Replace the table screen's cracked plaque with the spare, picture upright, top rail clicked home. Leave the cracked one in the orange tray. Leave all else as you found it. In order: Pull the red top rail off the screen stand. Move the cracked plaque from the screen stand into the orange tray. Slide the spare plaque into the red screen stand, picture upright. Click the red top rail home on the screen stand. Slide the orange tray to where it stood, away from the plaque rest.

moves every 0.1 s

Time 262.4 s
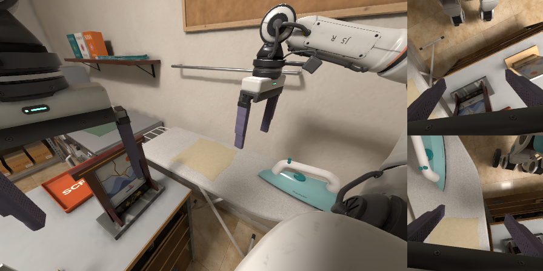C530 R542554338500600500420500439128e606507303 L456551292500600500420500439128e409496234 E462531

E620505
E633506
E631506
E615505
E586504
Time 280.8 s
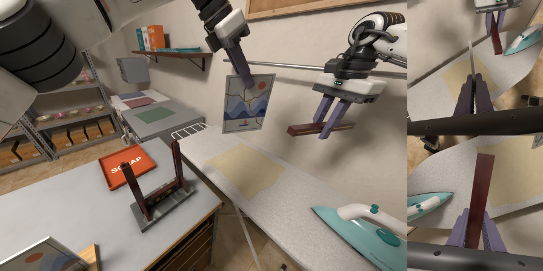C532 R592559343500600500481500598026e603514273 L533523355556582511519500402005e448498298 E508533

hold
hold
hold
hold
hold
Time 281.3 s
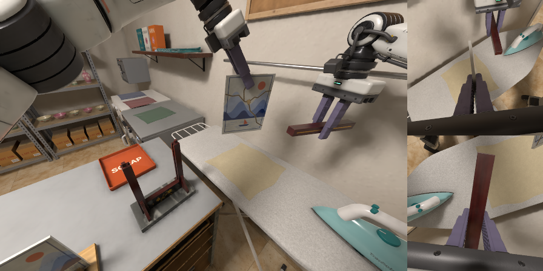C532 R592559343500600500481500598026e603514273 L533523355556582511519500402005e448498298 E508533

L486505503502499501500
L471512507504497502500
L459517510505496501500
L454520510505495502500
L453521510504495503500e456502494
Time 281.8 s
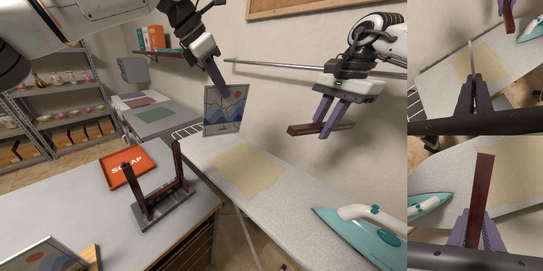C532 R592559343500600500481500598026e603514273 L515532360552583522526509404005e428499299 E508533

L454520510505496503500
L454519510505496503500
L454520510505495503500
L454521511505495503500
L454520510505495503500e468508488
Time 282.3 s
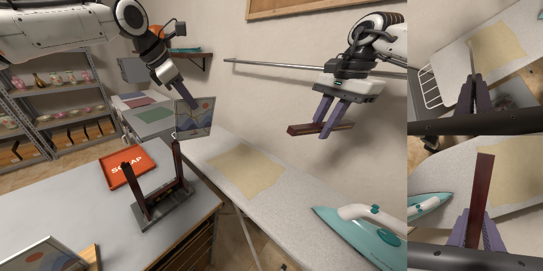C532 R592559343500600500481500598026e603514273 L489544366545582535534520408005e406503294 E508533

L454520510505495503500e469507486
L454519510505495503500e471510486
L454520510505495504500e472512485
L454520511506496504500e474513485
L454519511506496503500e475514485
